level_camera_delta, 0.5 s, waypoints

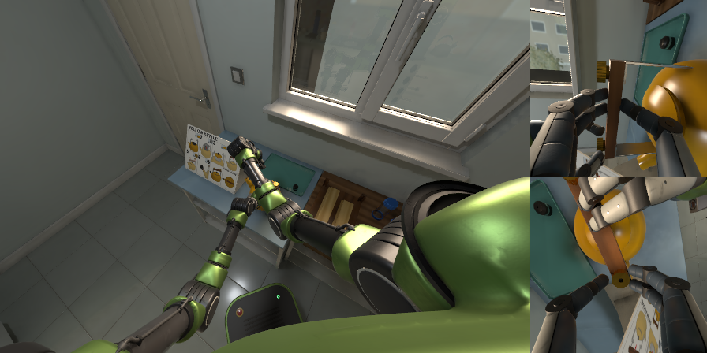R -52 724 579, 1 100 0, -74 1 -67, 27, tips 0 -22 145, 12 22 146, -12 21 147. L 16 756 525, 51 14 85, -7 99 -12, 11, tips 0 8 141, 12 -20 146, -12 -20 146. Base. Head -18 52. Camera 926, 0 79 61, 100 0 0

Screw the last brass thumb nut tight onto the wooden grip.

R498501500499431500493t500503500i500496500m500496500 L499511497497500501489t500485491i500522492m500524490 B500500500
